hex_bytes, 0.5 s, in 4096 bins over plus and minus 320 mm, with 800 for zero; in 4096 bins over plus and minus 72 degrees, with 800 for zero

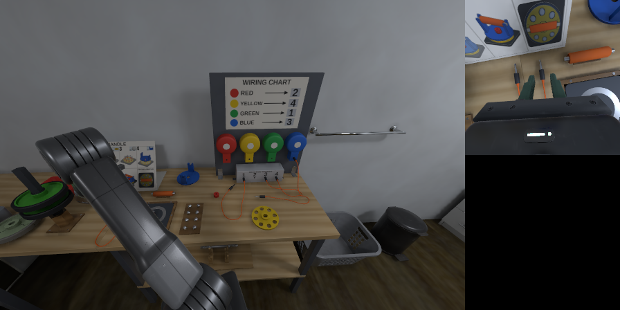R -536 604 595, 3 87 50, 100 -1 -4, 32. Base. Camera 1484, 0 53 85, 100 0 0

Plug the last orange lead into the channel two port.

8067FD83A8037FD806B6A800800800
